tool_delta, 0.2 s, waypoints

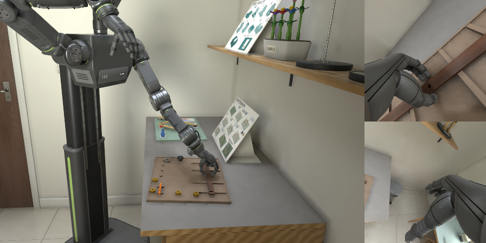R -180 76 922, 0 100 0, 87 0 -50, 81, tips 13 -10 103, 18 89 104, 3 90 105, -11 90 102, -24 88 86. L 138 627 1200, 0 100 0, -100 0 -1, 34, tips 13 -16 104, 20 -63 105, 5 -63 105, -8 -34 56, -18 -33 50. Base. Camera 657, 1 30 95, 100 -3 0

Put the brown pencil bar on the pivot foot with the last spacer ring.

R500500500500500500500 L499499505500500500499t500500500m500500500r500500500l500500500 B500500500
